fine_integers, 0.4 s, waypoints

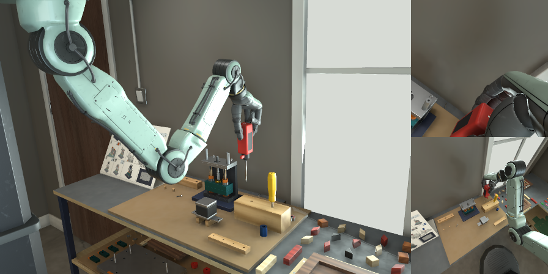R 684 0 329, 0 0 -100, 99 13 0, 36, tips 20 27 149, 31 82 150, 8 82 150, -14 52 67. Base. Camera -233 -786 641, 66 71 -26, 72 -69 -6
68416,-29,32860,20769,23553,35,3582,1992,2678,14855,3123,8153,14988,812,8186,15000,-1422,5223,6741,0,0,0

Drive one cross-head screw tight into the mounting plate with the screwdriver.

72133,7859,37239,20752,23528,73,2109,2280,5751,13947,2855,6550,14580,722,6653,14458,-1426,5231,6743,0,1,0
